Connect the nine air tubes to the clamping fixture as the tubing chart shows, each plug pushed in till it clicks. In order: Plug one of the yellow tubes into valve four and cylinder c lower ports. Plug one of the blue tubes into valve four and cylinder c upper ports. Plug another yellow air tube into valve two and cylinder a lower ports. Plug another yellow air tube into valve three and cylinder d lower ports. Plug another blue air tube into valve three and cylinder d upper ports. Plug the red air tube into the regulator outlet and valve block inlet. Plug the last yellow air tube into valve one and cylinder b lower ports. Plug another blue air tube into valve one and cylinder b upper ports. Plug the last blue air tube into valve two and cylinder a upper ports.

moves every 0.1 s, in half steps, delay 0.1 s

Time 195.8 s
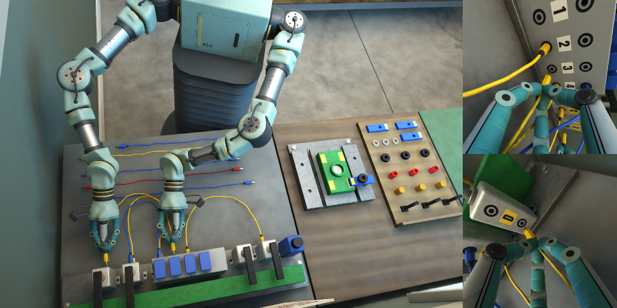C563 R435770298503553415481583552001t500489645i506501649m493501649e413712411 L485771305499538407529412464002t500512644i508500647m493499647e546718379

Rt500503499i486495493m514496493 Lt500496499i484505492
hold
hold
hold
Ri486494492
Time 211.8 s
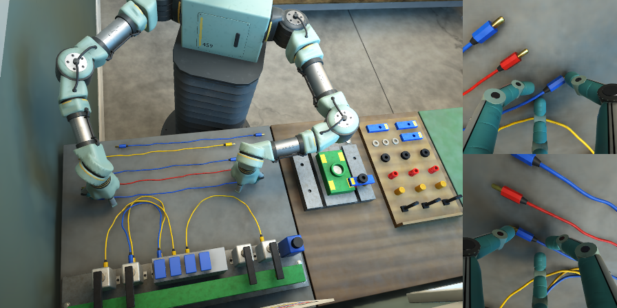C563 R431775341496600500600504509038t500453647i515509646m485509646e416693406 L544777356504600500599496512037t500547647i515491647m486492647e607700376

Lt500501497
Li494504500m506503500
Lt500500501
Li494503499
Lt500499502
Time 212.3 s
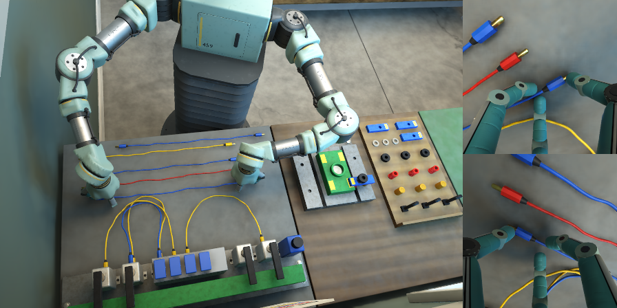C563 R431775341496600500600504509038t500453647i515509646m485509646e416693406 L544777356504600500599496512032t500547645i511494647m490494647e607701376

Lt500498503
hold
Lt500497503
Lt500497501
Lt500498499
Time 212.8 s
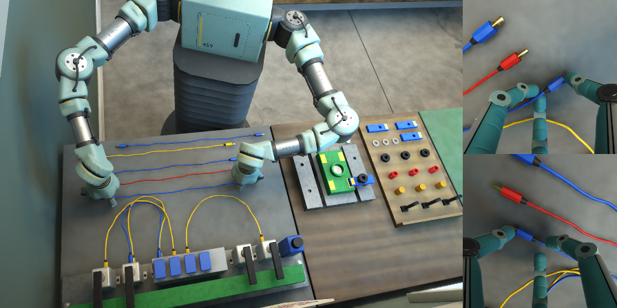C563 R431775341496600500600504509038t500453647i515509646m485509646e416693406 L544777356504600500599496512028t500546649i509495647m491495647e607700376

Lt500499497
L499500502t500500495
Lt500502495
hold
Lt500502501
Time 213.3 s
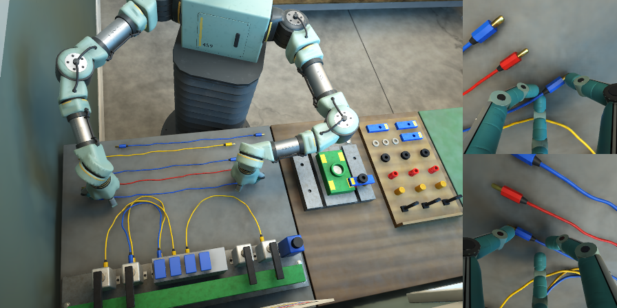C563 R431775341496600500600504509038t500453647i515509646m485509646e416693406 L544777356504600500599496512028t500546643i509495646m491495647e607701376

Lt500500503
hold
Lt500499502
R499500502 L499496502500500489500
R499506502 L496496500503500473500
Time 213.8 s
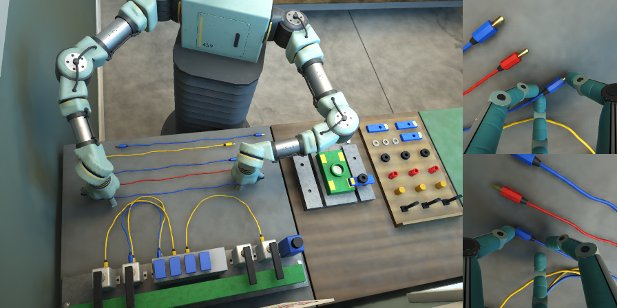C563 R431775341496600500600504509038t500453647i515509646m485509646e416693406 L544777356504600500599496512029t500547646i509495646m491495647e607701376

R499510502 L491496501504500458500t500500501
R499510502 L489496500507500453500
L491494501505500461500
hold
L501494503499500491500t500500499
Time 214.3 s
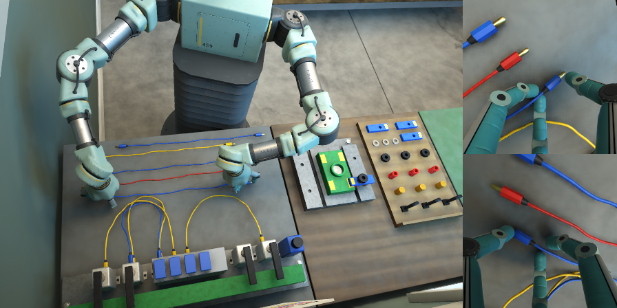C563 R430776340496600500600504509039t500453646i515509646m485509646e417694406 L543776356530595504595470511029t500547647i509495646m491495647e590695372

hold
R503498503t500502500 L504498502
hold
Rt500503501
Rt500502501
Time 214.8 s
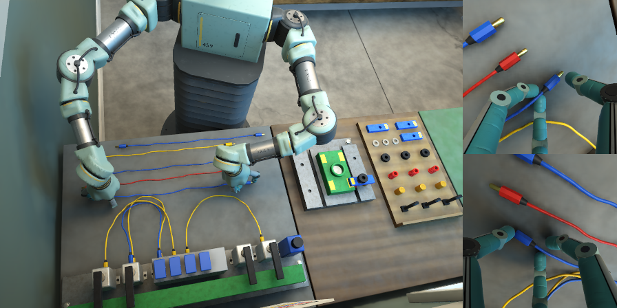C563 R431777341496600500599504509038t500454647i515509646m485509646e417694406 L543776355532595504594468511029t500547646i509495646m491495647e588694372

hold
R501498503t500501500
Rt500499499
Rt500498498
Rt500497498
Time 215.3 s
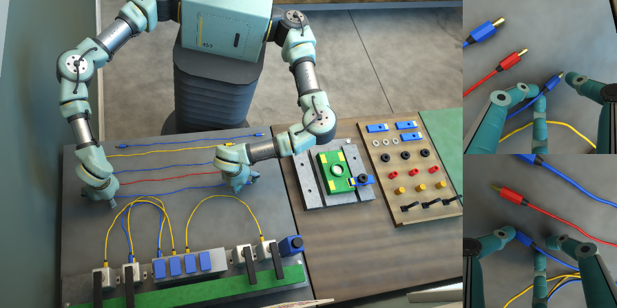C563 R430777340496600500600504509038t500454647i515509646m485509646e417694406 L543776355532595504594468511029t500547646i509495646m491495647e588695372

Rt500497499
Rt500499500
Rt500501501
Ri494496500m506496500
hold
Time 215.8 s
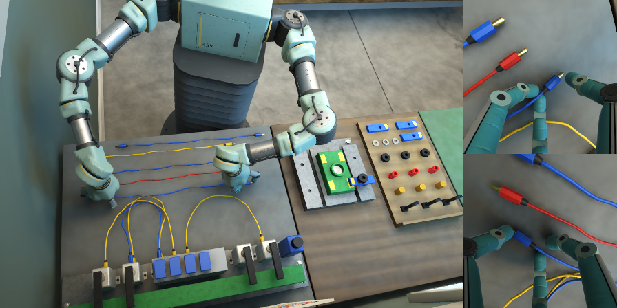C563 R431777340496600500600504509039t500452646i515509646m485509646e417695406 L543776355532595504594468511029t500547646i509495646m491495647e588695372

Rt500502501
Rt500503501i497498500m503498500
Rt500504501
hold
hold
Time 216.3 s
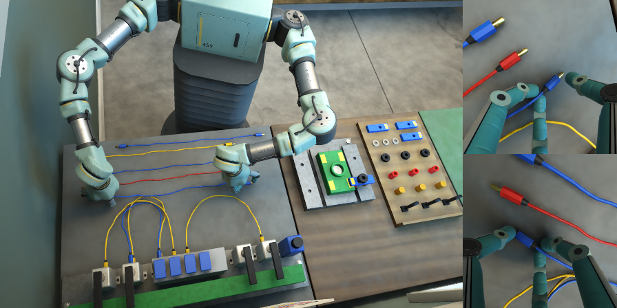C563 R430777340496600500600504509028t500455647i509505647m491505647e417694406 L543776355532595504594468511029t500547646i509495646m491495647e588694372

Rt500499500
Rt500497499
Rt500495498
Rt500494498
Rt500498499
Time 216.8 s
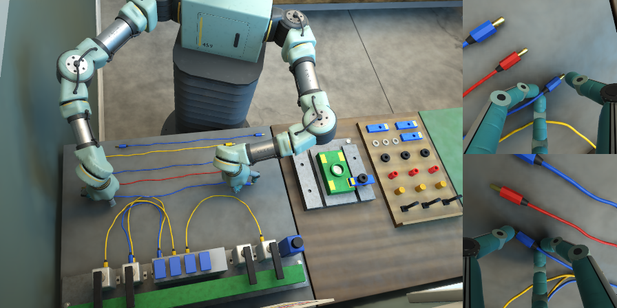C563 R431777340496600500600504509029t500452646i508505647m491505647e417695406 L543776355532595504594468511029t500547646i509495646m491495647e588695372

Rt500501501
Rt500503501
hold
hold
hold
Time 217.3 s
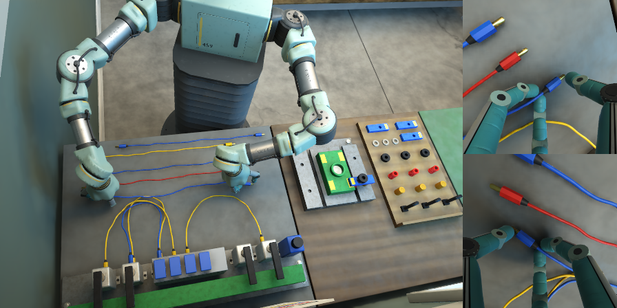C563 R431777340496600500600504509029t500453646i508505647m491505647e417695406 L543776355532595504594468511029t500547646i509495646m491495647e588694372

R503496503
hold
hold
hold
hold
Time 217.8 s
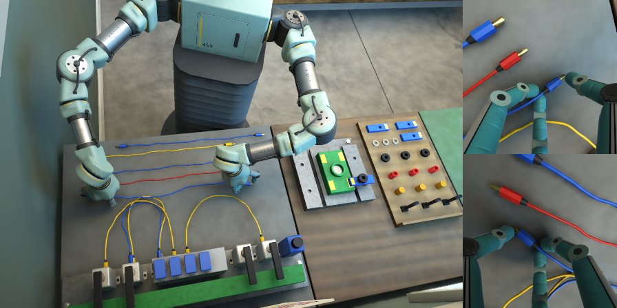C563 R431777341496600500600504509029t500453646i508505647m491505647e417694406 L543776355532595504594468511029t500547646i509495646m491495647e588694372

R503494503498500514500
R507494503496500531500
R510494502495498543500e551472467
R510494502495498548500e555480467
R507494503496500535500e544492473
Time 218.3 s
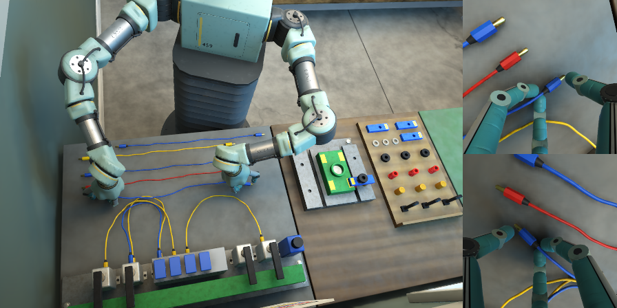C563 R431776341480598498597520509029t500453646i508505647m491505647e420692404 L543776355532595504594468511029t500547646i509495646m491495647e588694372

Re523506486
hold
hold
hold
hold
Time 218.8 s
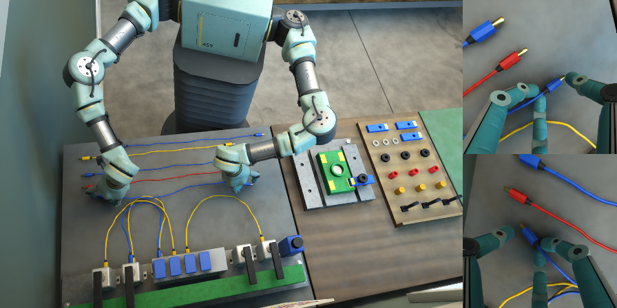C563 R431776341468595497594532509029t500453646i508505647m491505647e424690402 L543776355532595504594468511029t500547646i509495646m491495647e588694372

hold
R506496502499500517500t500505500i496497500m505497500 L498498504502500484500t500495500i496503500m505503500
R509496504497500533500e539516479 L495498502505500467500
R514494504497500544500t500505500i495497500m505497500e555522471 L488496502506500455500i496503500
R514496504495500548500t500505500i493497499m507497499e556530474 L487494499505500452500t500496500i494503499m507503499
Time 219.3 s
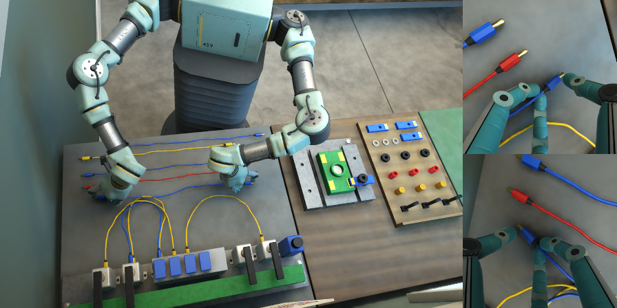C563 R432776341458591496590542508024t500457646i508503648m493503648e427690400 L543776356541591505590458511024t500543646i508496648m493497648e582694371

R512494503496500546500t500505500i492497498e559534473 L487492499504500454500t500496501i493503499m507503499
R512492503495500543500t500505500i496500498m504499498e555536477 L491490501504500458500t500496500i492503498m507503498
R510488502496500531500t500505500e538526486 L495490502503500471500t500495500i495500498m505501498
R507490503t500505500 L497490503t500495500
Rt500505500 Lt500495500m505500497
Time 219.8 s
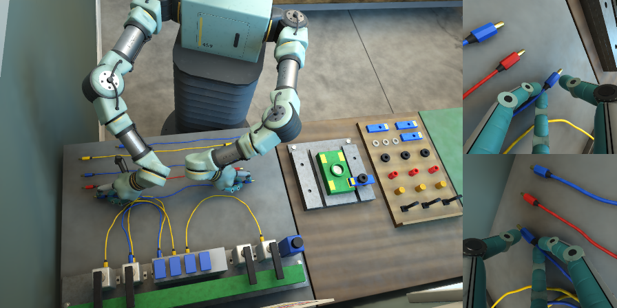C563 R433775341434575494575566507018t500464646i508502648m493502648e436695396 L541775355565575508575434509019t500537647i508498649m493498649e560693372

Rt500505500 L501494503t500495500
Rt500505500 Lt500495500
R501496503t500505500 Lt500495500i496500498
Rt500505500 Lt500495500
Rt500505500 Lt500495500
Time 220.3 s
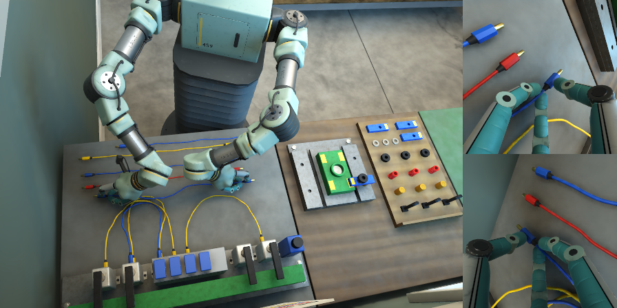C563 R433774341433574494574567507013t500471647i508502648m493502648e437695395 L541774355566574508574433509014t500529647i508497648m493498649e558693372

Rt500505500 Lt500495500
R501496503t500505500 Lt500495500
Rt500505500 Lt500495500
Rt500505500 Lt500495500
R501490503t500505500 L501490503t500495500
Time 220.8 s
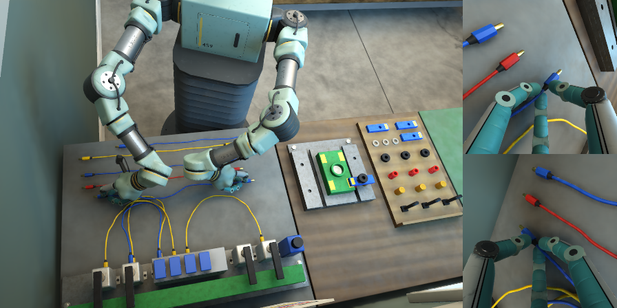C563 R433774341433574494574567507009t500479647i508502648m493503648e437695395 L541774355566574508574433509009t500522647i508497648m493498649e558693372

R503482503501500498500t500503499i492498496m508497496 L499482502t500495500
R506468502500500494500t500505498i488495494m512494494 L499468502498500506500t500494500
R507456503501500487500m513494494 L497458501497500512500t500494500
R507448503501500483500t500504498i486495493m513494493 L497448501497500518500t500494500
R505446504501500481500i488497494m512496494 L495448502498500521500t500498499i494501497m506502497
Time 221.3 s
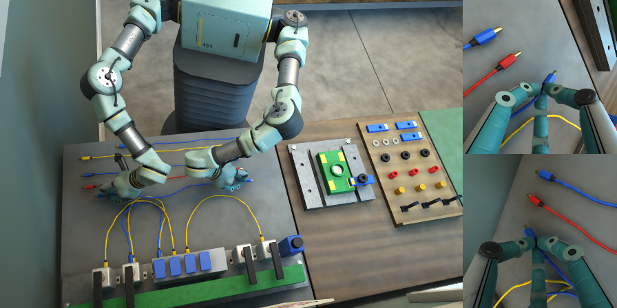C563 R434769341437577494577564507004t500484645i507500648m494500648e436692396 L541770355563577508576436509004t500514647i508497648m493497649e560690372

R505460504502500486500i487497494 L497460503t500495497i489504494m511505494
L499478502499500508500t500495497i487505494m513506493
hold
hold
hold
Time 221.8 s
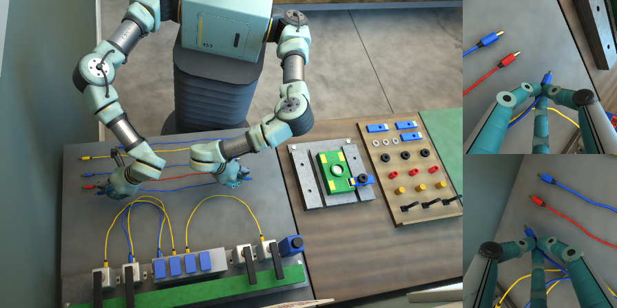C563 R435764341443582495581557508002t500485645i507500648m494500648e432687398 L540764355557582507581443510001t500511646i507498648m493498649e566684372

R501496503 L501496503
hold
R501492503501494498500 L500494504500504500500
R501486503501486498500 L499488502501512503500
R500478500502476496500 L492480499501524503500
R500472496502466496500 L485472494499534502500
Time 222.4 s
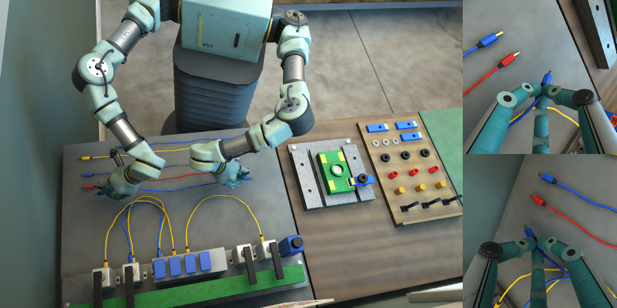C563 R435763341443582493582557510002t500485645i507500648m494500648e431687399 L540764355557582506582443508001t500511646i507499648m493498649e566683372

R499468491502458494500 L474468489497540501500
R497468486502454496500 L466468484497544501500
R497470481502452496500 L455472477497544501500
R497474477500452500500 L448474470496546498500e467516501
R498476473498454499500 L439476464494546498500e462524502
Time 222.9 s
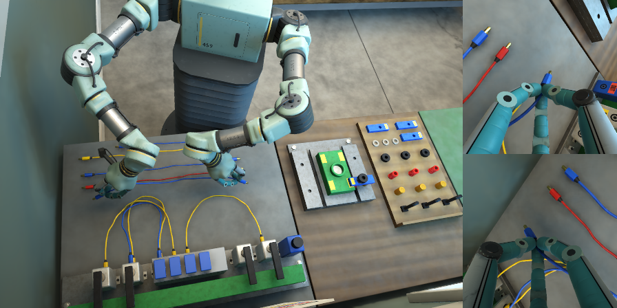C563 R434758338450584479577554534002t500485645i507500648m494500648e423685403 L534758352555583489581444486001t500511646i507499648m493498649e565681373

R500478468497454501500 L433478459493544495500
R498480464495454502500 L429480457492544494500
R499482461494452504500 L426484454492544494500
R497484460491452505500 L424486453490544494500
R499488456491454505500 L424488449488544493500
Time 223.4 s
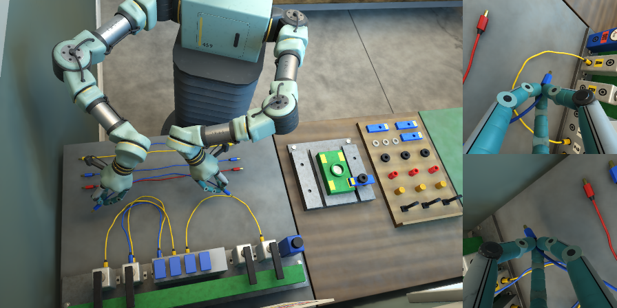C563 R434754330459583462561556556002t500485645i507500648m494500648e416687407 L520754342551580469571440463001t500511646i507499648m493498649e555685374

R499490456491454507500 L425490447486542492500
R500492454491454507500 L426492448486542492500
R500494454488454508500 L429496447484542491500
R500496452485456509500 L433498448483542489500
R502498453485456511500 L437500448481540488500
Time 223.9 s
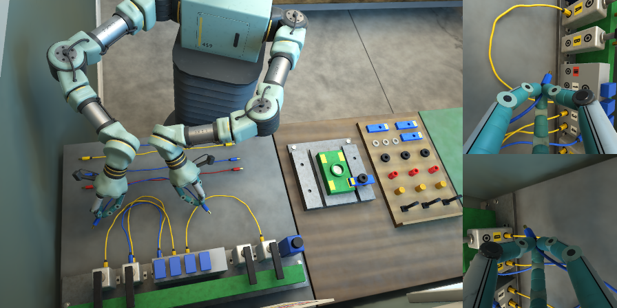C563 R434753320471579445537562569002t500485645i507500648m494500648e412691410 L503753330543574448554433449001t500511646i507499648m493498649e545693376

R502502453485456511500 L443502450481540488500
R501502455483456510500 L449504451480540490500
R501506455483458510500 L455504451479540489500
R502506458480458511500 L461506453477540488500
R504508460480458511500 L468508456478538486500
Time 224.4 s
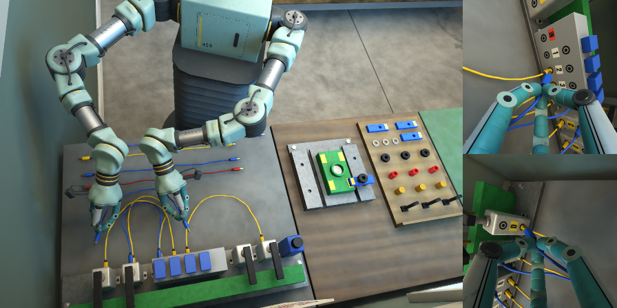C563 R434753309486570430510571570002t500485645i507500648m494500648e410697412 L490753318532562428532422446001t500511646i507499648m493498649e539701379

R503510462478458512500 L478510458478538486500
R503512462478460512500 L486512462478536486500
R505512467480464511500 L492512466479532489500
R506510474484470508500 L499510476482526490500
R504504484487480505500 L502506486487518495500
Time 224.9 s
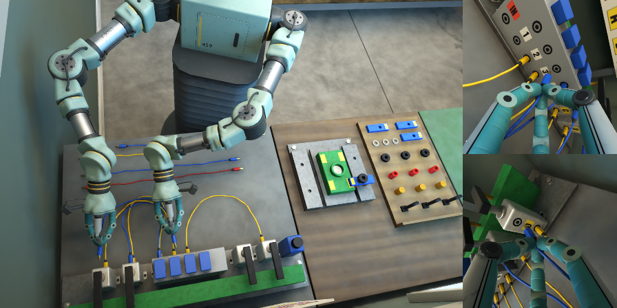C563 R434756300502559419485580558002t500485645i507500648m494500648e409703412 L484756309516547413511412454001t500511646i507499648m493498649e540705379

L505502493493510497500
hold
hold
hold
hold
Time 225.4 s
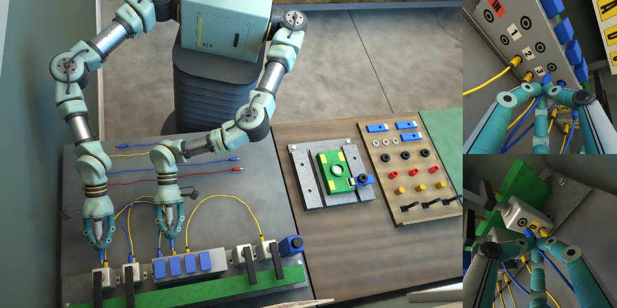C563 R435757298508554416479583552002t500485645i507500648m494500648e409705412 L484757306510542410504409459001t500511646i507499648m493498649e542706378

hold
hold
R507498505 L505496504
hold
L505496504
hold
R503496503
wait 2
R503494497506496502500 L509492495502506501500
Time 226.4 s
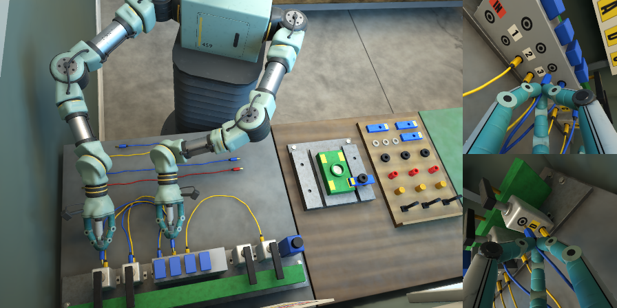C563 R435757298508554416479583552002t500485645i506500648m494500648e409705412 L485757306510542410504409459001t500511646i507499648m493498649e542706378

R498488488510492502500e531452472 L514488488502510501500
R500486485e534454471 L515488485
R503490488 L510494487502506501500
R507498494 L502500490
R508502497 L499502493
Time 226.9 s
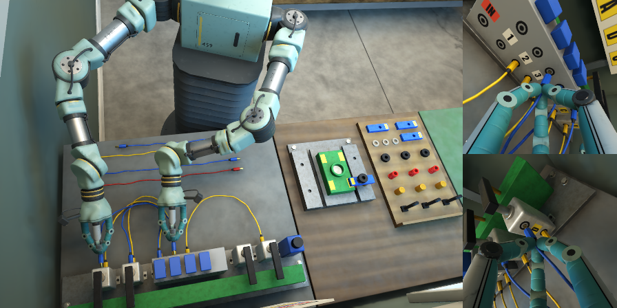C563 R435756295511558419476580554002t500485645i506500648m494500648e413699409 L486756304506543410503410457001t500511646i507499648m493498649e545704376

R508504497 L496504494
R510504498t500501500 L499504493
R512502496 L503500493
R510498496 L506498492
R509496495 L510494491
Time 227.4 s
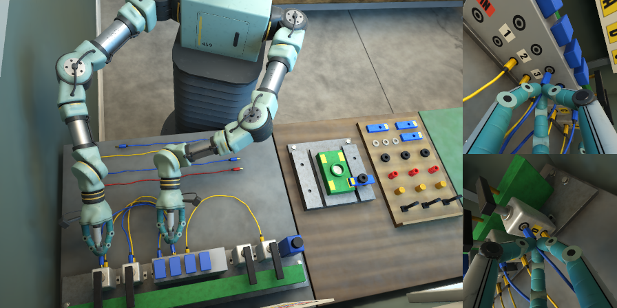C563 R435757294511558419476580555002t500486644i506500648m494500648e415699407 L485757302505543410503410457001t500511646i507498648m493498649e544705377

R506494496 L512492492
R505492498
hold
hold
hold
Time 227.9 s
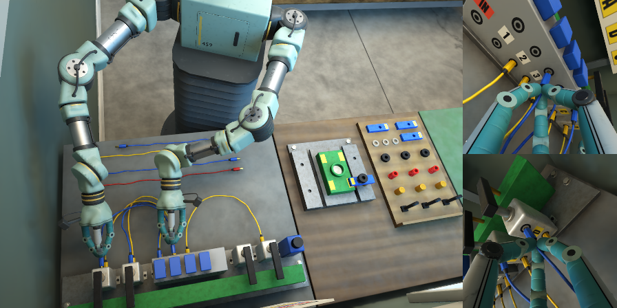C563 R435756293511558419476580555002t500486644i506500648m494500648e417699406 L485756302505543410503410457001t500511646i507498648m493498649e545705377

R509498495 L507498488
R509498489 L507498483
R511498485 L509498478
R515496480 L512496477
R516494476 L518494473
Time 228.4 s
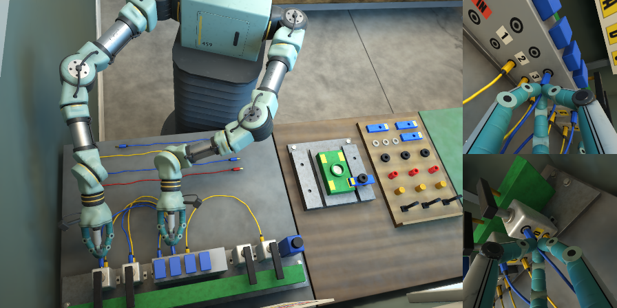C563 R435756292511558419476580555001t500487644i506502648m494501648e418699406 L485756301505543410503410457001t500511645i507498648m493498649e544705377

R518494473 L520494467
R517494475m513494493 L524492464m514506493
R517492470t500498501i488493493m514492492 L525492461
Rt500499501i487492492m515491491 Lt500497499i487507493m516508492
Ri486490492m516489490 Lt500496499i486508492m517509491
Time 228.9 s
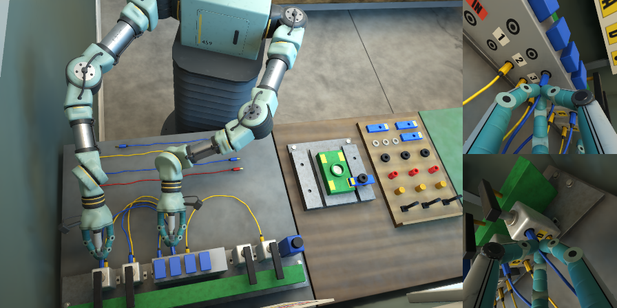C563 R436756290510559420476580555000t500490642i505504648m494505649e422701403 L485756300504544410502410456001t500509645i507496648m492496649e544705377

Rt500498503i485488491m517486489 Lt500496498i485509491m518510489
Rt500497503i484486489m517484488 Lt500496498i485510490m520511488
R514498482t500497503i483485488m518483487 Lt500495498i484511490m521512488
Rt500498502i481484486m519482485 Lt500495497i483512489m522513487
Ri480484485m520481484 Lt500494497i482512488m523513486
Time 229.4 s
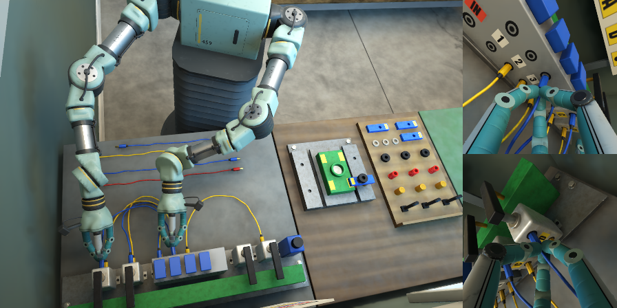C563 R436755289510558419476580555001t500495639i505508649m496510650e423702402 L486755299504544410502410456000t500507644i506495647m492495649e545705377

R510500491t500499502i479483484m521480483 L520496467t500493496i480512487m524513485
R505506509 L522494464t500493496i480513486m525514484
R503508514t500500502i477482482m523479481 L525492456t500492496i479514486m526515483
R504506512e483488510 L529490451t500492496i478515485m527516482
Re493492501 L532490450
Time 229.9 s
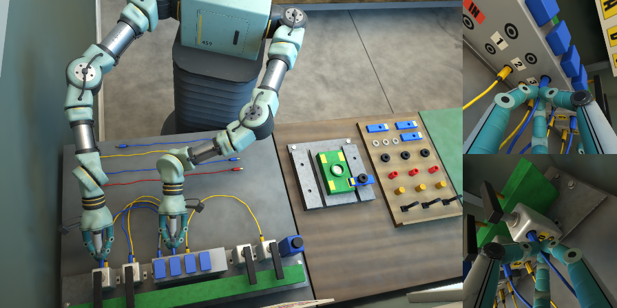C563 R436756290510558419476581554000t500492640i505505649m497508649e421701403 L486756298504544411502410456000t500505642i505494647m492494650e545705377

Lm527517481
Rt500507497m520484483
Rt500504499i480492487m515487488
Rt500500501i485495492m510490493
Rt500498501i488497493m507491494
